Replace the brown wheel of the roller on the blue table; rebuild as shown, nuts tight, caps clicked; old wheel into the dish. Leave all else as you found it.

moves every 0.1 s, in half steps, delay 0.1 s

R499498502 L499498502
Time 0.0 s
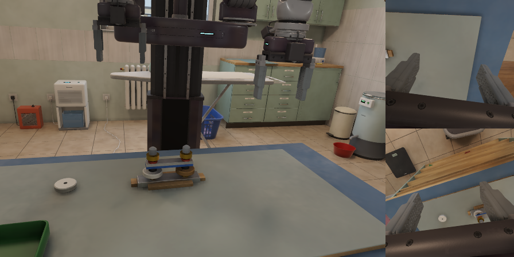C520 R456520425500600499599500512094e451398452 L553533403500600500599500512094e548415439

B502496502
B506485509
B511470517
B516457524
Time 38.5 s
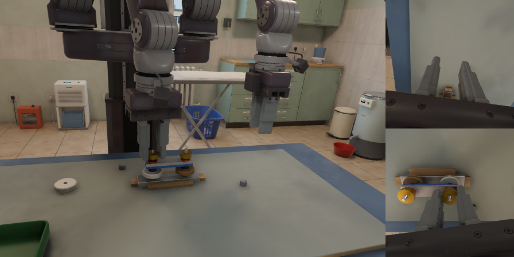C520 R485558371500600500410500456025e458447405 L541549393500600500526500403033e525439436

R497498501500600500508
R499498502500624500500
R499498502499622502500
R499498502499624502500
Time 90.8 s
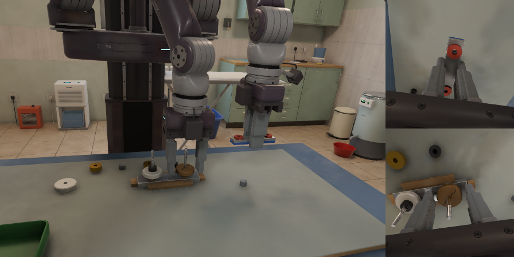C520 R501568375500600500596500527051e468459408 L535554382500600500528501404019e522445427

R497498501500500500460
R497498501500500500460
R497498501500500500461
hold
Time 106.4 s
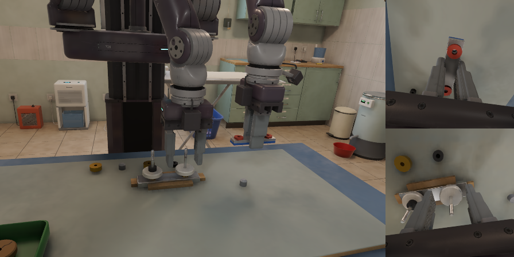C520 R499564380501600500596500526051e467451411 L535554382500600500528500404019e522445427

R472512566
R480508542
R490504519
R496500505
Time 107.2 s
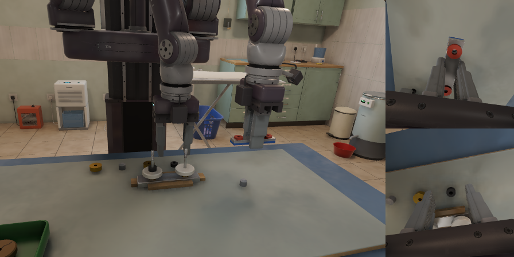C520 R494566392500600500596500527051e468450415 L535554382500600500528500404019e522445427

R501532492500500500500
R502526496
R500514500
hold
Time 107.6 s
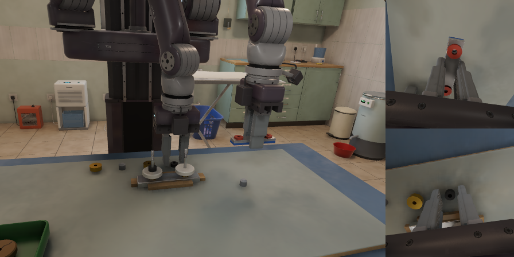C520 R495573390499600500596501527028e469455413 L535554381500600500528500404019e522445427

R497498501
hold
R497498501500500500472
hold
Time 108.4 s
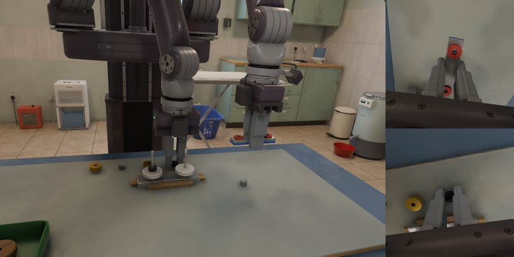C520 R495573390499600500596500527016e469455413 L535554382500600500528500404019e522445427

R501450494
R507424479
R515410461
R524414438
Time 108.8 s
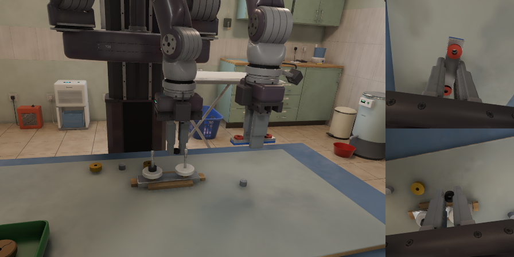C520 R496559386500600500596500527016e466445414 L535554382500600500528500404019e522445427

R529432427
R523468440
R513500464
R504510484
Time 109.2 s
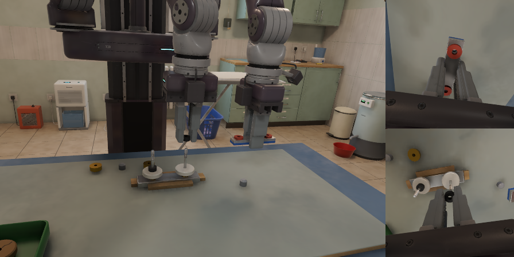C520 R501551374499600501596501527016e465447410 L535554381500600500528500404019e522445427

hold
hold
hold
R497502507
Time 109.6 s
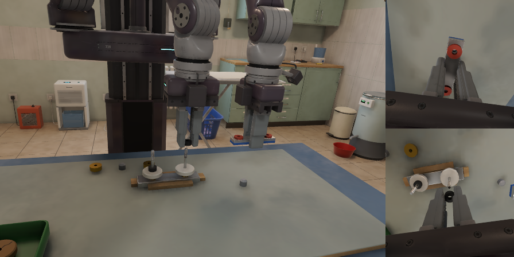C520 R501552373500600500596500527016e465447410 L535554382500600500528500404019e522445428

R495506511
R495508513
R496506509
R498506506
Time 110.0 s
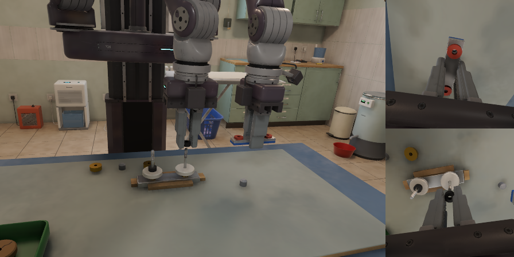C520 R501553375499600500596500527016e466447410 L535554382500600500528500404019e522445428

R497508503
R497510501
R497510501
R499506502
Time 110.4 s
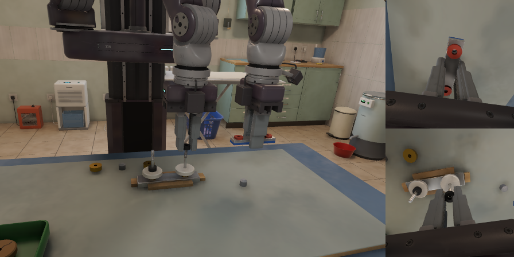C520 R501556375499600500596501527016e466449410 L535554382500600500528500404019e522445427

hold
hold
hold
R497514501
R497530501
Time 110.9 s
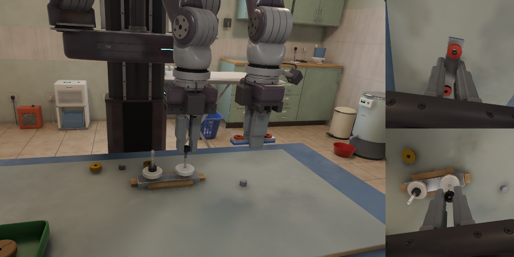C520 R501556375500600500596500527016e466450409 L535554382500600500528500404019e522445428

R497538501
R497536501
R497528501
R497518501
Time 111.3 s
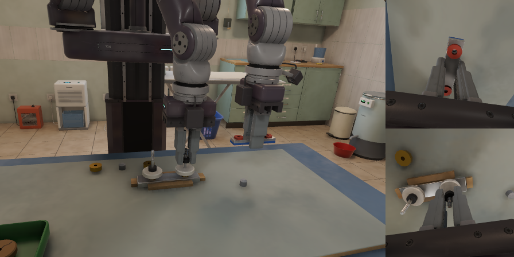C520 R501564375499600500596501527016e468456408 L535554382500600500528500404019e522445428

hold
hold
hold
hold
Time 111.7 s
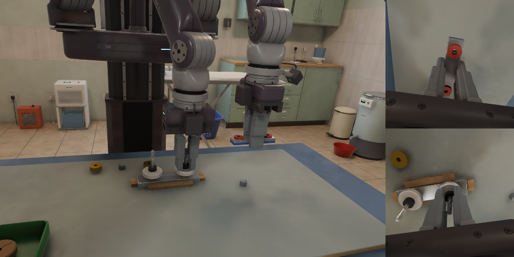C520 R501566375500600500596500527016e468457408 L535554382500600500528500404019e522445428

R499500502500500500521
hold
hold
R497500503
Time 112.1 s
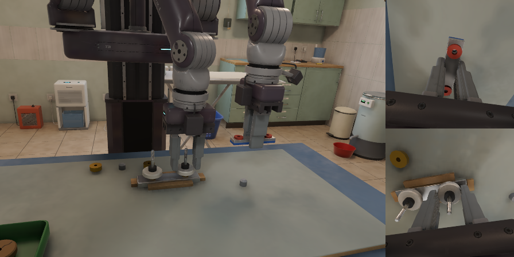C520 R501566375499600500596501527037e468457408 L535554382500600500528500404019e522445427

hold
hold
R497486501
R497462501500498500500
R497430501498492499500
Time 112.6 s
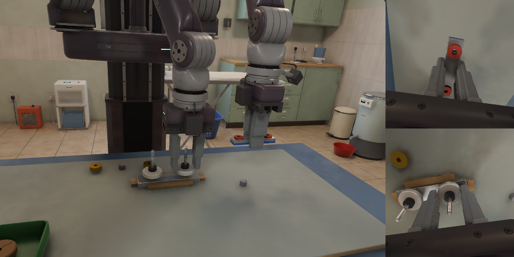C520 R501564375499600500596501527037e467454409 L535554382500600500528500404019e522445427

R495402502500482500500
R470414505500470500500 L490496498
R430458507500460500500 L475498492
R399504512502452501500 L454498480e476510490
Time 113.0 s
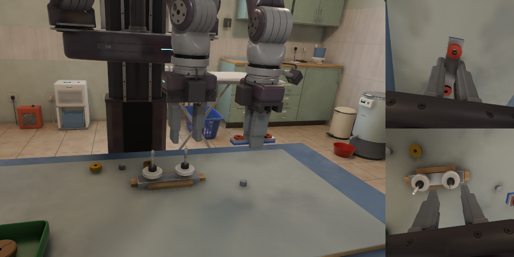C520 R497548376500600499591500542037e461440411 L534554381500600500528500404019e521445427

R389530511502446501500 L436498473e466514488
R386542512502444501500e459492474 L423498467e477512492
R388544513502444501500 L417498465
R390544514500448500500 L416500462
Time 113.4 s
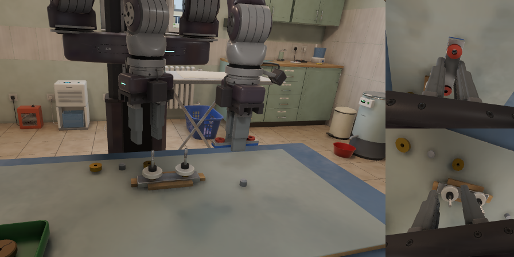C520 R475554378501600500569500573037e452438407 L521553375500600500528500404019e513447424

R392546515500454500500 L415504466
R406536512500462500500 L417498465
R428528511499474502500 L423498467
R456518507499484502500 L436498473
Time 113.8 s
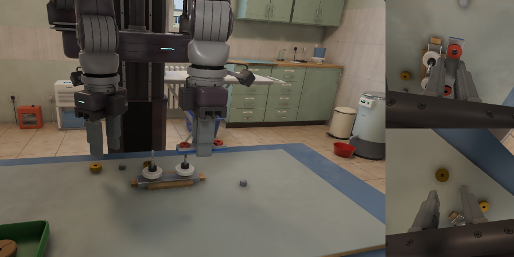C520 R454563380501600500543499590037e443441402 L504554367501600500528500404019e504451420

R481508505 L453500482
L474498489
L491498496
hold
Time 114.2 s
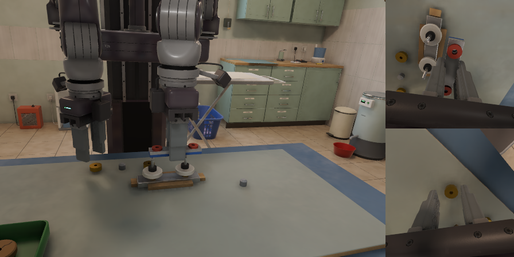C520 R450565381500600500539500592037e441441401 L495554363501600500528500404019e500453418

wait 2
L499498502
hold
L501498503
R502498501
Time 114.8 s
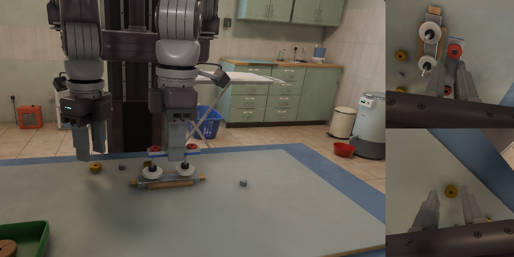C520 R450565381500600500539500592037e441441401 L495554363500600500528500404019e500454418

hold
hold
hold
L496500520
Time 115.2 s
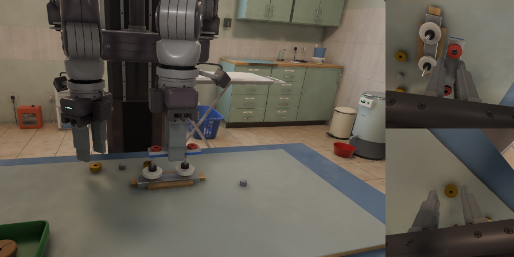C520 R450565380500600500539500592037e442441401 L495554364500600500528500404019e500454418

L489500537
L487500540
L489500537500502500500
L492502529
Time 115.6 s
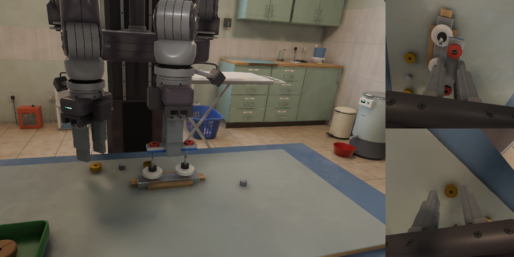C520 R450565381500600500539500592037e442441401 L493555371500600499528499404019e499450422

L493502521
L496502514
L498502510
L499502506
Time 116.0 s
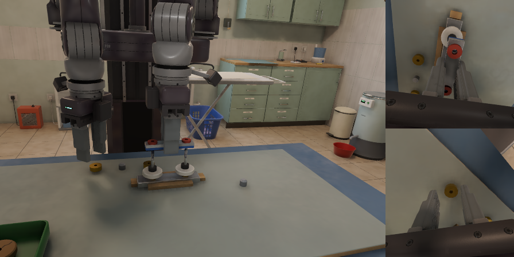C520 R450565380500600500539500592037e442441401 L492556374500600500527500404019e498449423

L500506504
L499510502
L500510500
L499506502
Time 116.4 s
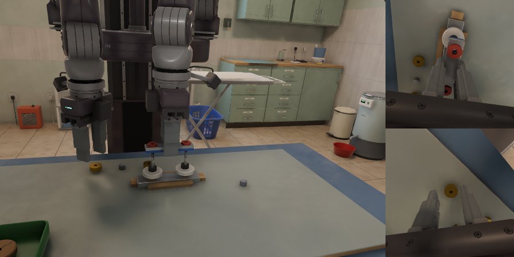C520 R450565380500600500539500592037e442441401 L492558374500600500527500404019e498450422

hold
hold
hold
R506516501 L501504503
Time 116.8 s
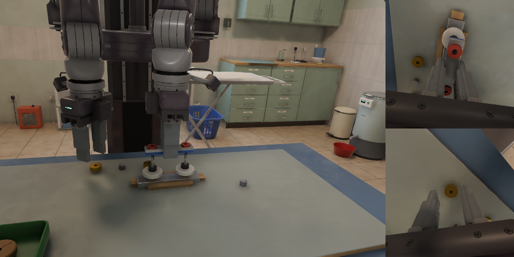C520 R450565380500600500539500592037e442441401 L492558374500600500527500404019e498451422

R511534500 L502512501
R509538499 L502516501
R504530500 L501516503
R501516503 L500520504
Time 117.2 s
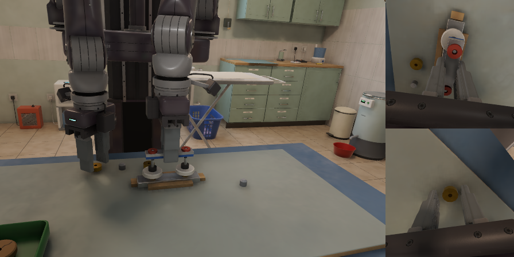C520 R452572380500600501539499592037e444448399 L492561374500600500527500404019e498453421

L498522504
L499518502
L499514502
hold
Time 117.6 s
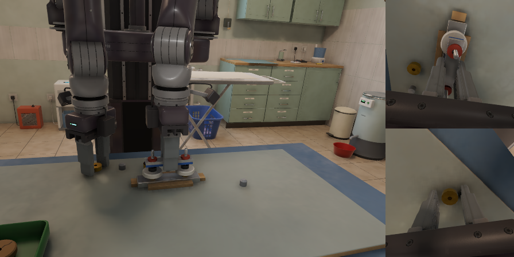C520 R452573380500600500539500592037e444449399 L492566374500600500527500404019e498456420

hold
L501500503
hold
R499498502500500500463 L501500503500500500514
hold
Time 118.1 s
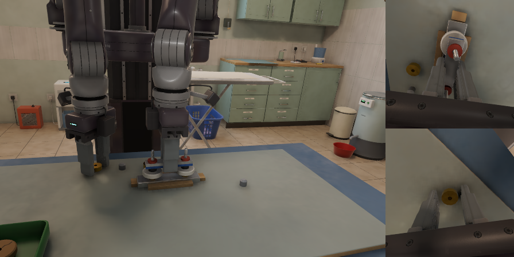C520 R452573380500600500539500592028e444449399 L492566374500600500527500404024e498456420

hold
hold
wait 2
L499494502
L499476502
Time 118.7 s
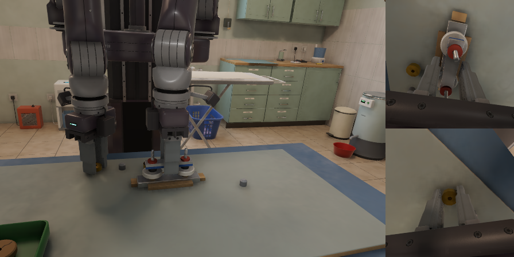C520 R452573380500600500539500592024e444448399 L492566374500600500527500404033e498456420

R502494501500498500500 L503456503
R504476502498488499500 L516432509
R506454502498472499500 L534422517
R519434502500440500500 L561438526
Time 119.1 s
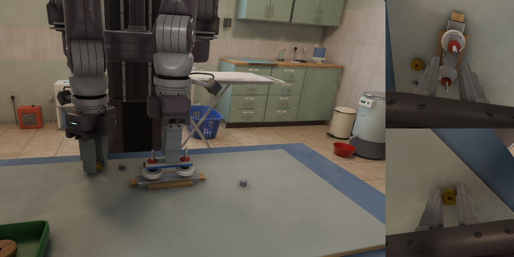C520 R452570380501600500533500594024e443444400 L494556375500600499527499404033e500446425

R537422500502410501500 L585466534
R560430497502394501500 L601488539
R578446496502390501500 L603496539
R591466495500390500500 L602498541
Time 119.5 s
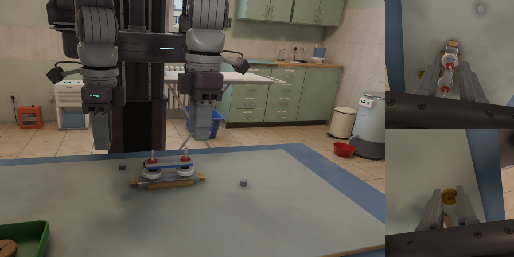C520 R461555380500600500470500595024e447435407 L512549381500600499527499404033e511440429

R596480495501392498500 L600498540e553496523
R597488496501392498500 L598498540e552498522
R597490496501392498500 L590498538e549500519
R596490495501392498500 L572496531e538498512
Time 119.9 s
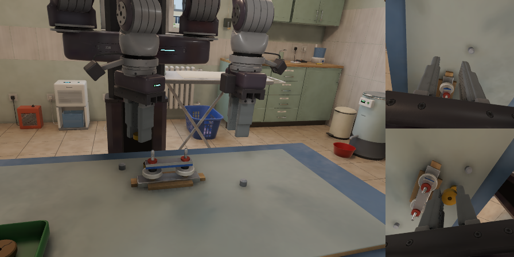C520 R482551378499600500411499546024e457439410 L533549389499600499527500404033e522439434

R587494496502390496500e528518501 L552498522e527504509
R566494498502390496500 L526498511
R546496498501398498500
R522498499501436498500 L499498502
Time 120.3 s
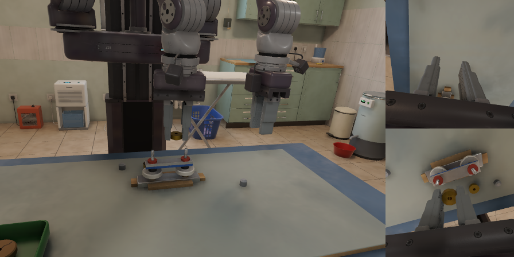C520 R498550377499600501405499468024e465443411 L542549392500600500527500404033e525439436

hold
L497498501500498500500
hold
L499498502500500500500
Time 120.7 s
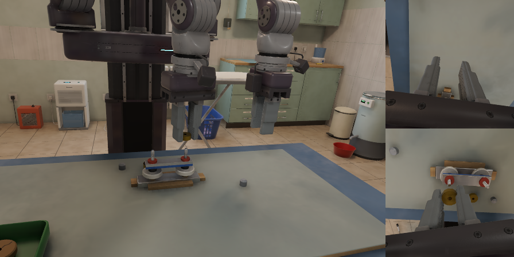C520 R500550377500600501413500451024e465444411 L542549392500600500528500404033e525439436

hold
R497498503
hold
hold
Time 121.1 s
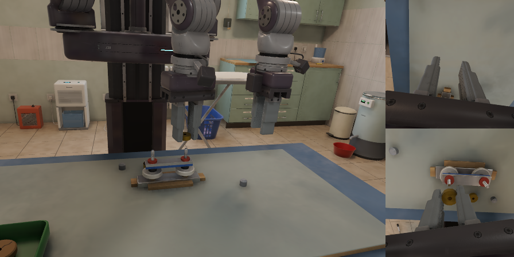C520 R500550377500600501413500451024e465444411 L542549392500600500527500404033e525439436

hold
R500504496
R503510488
R505512489
R503508493 L497498501
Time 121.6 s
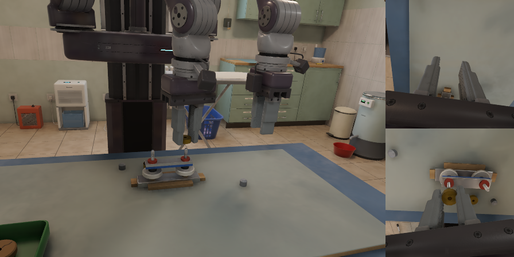C520 R501552375499600501413500451024e466446410 L542549392500600500527500404033e525439436

R501508498
R499508502
R498510504498500499500
R497510501
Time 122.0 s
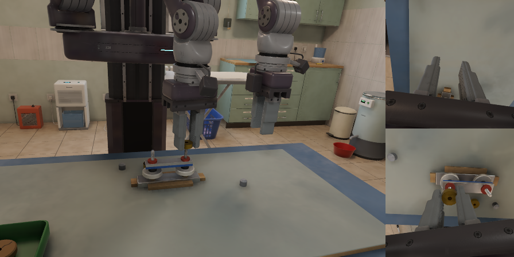C520 R501554375500600500413500451024e466448409 L542549392500600500527500404033e525439436

hold
R497500501
hold
hold
R497506501
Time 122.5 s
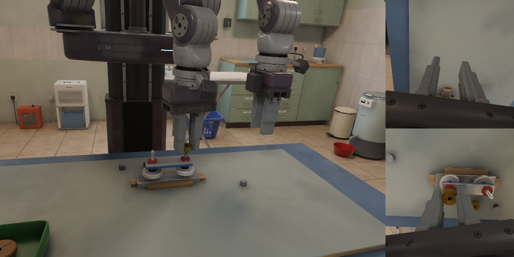C520 R501555375500600500413500451024e466449409 L542549392500600500527500404033e525439436

R497514501
R497516501
R499510502500508500500
R497504501500548500500
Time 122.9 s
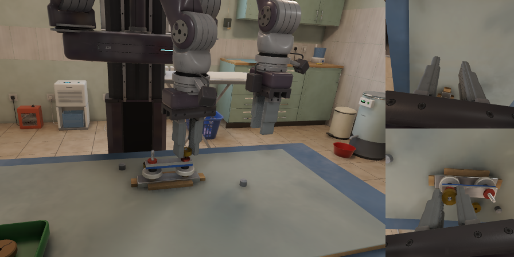C520 R501558375499600500412500453024e467451409 L542549392500600500527500404033e525439436

R497500501498592499500
R497500501498616499500
R497500501500622500500
R497500501500624500500 L497498501
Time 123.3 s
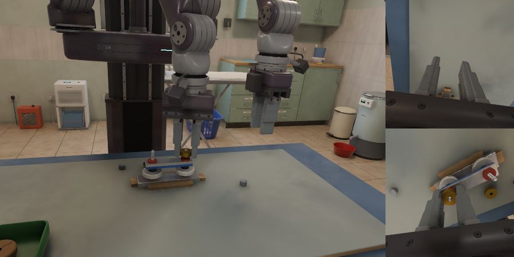C520 R501558375500600500404500527023e467451409 L542549392500600500527500404033e525439436

R497500501499622502500
R497500503499622502500
R497500503500622500500
R497500503500622500500
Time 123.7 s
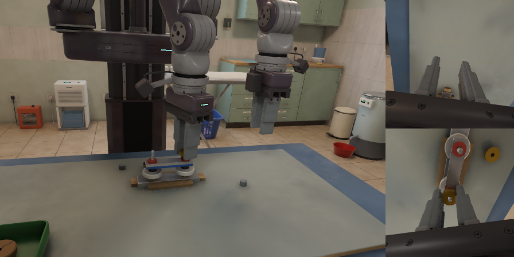C520 R501558375501600500460500592023e466451409 L542549392500600500527500404033e525439436

R497500503499622502500
R497500503499624502500
R497500503500622500500
R497500503500624500500
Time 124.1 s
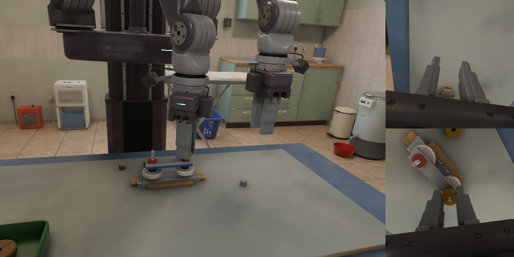C520 R501558375500600500545500589023e467451409 L542549392500600500527500404033e525439436

R497500503500624500500
R497500503500622500500
R497500503499622502500
R497500501499622502500
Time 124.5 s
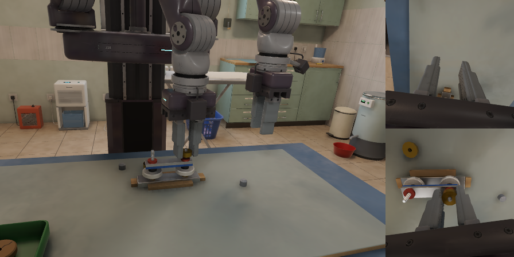C520 R501558375500600500598500520023e467451409 L542549392500600500527500404033e525439436

R497500501499622502500
R497498501499622502500
R497498501497624501500
R497498501499622502500
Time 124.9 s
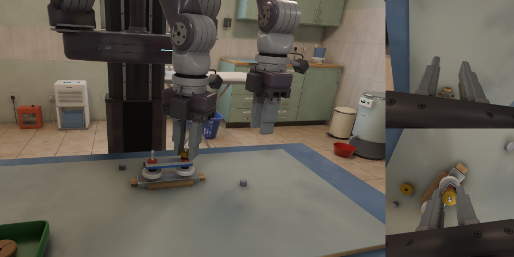C520 R501558375500600500578500437023e467451409 L542549392500600500527500404033e525439436

R497498501499622502500
R497498501499622502500
R497498501499624502500
R497498501500622500500
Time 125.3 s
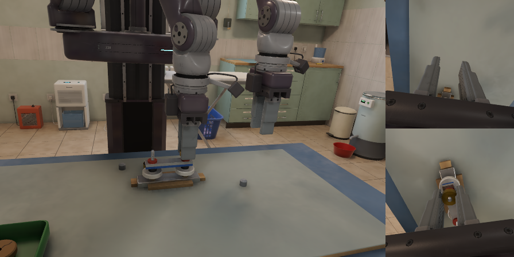C520 R501558375500600500500500400023e467451409 L542549392500600500527500404033e525439436

R497498501500614500500
R497498501499572502500
R497498503499528502500
hold
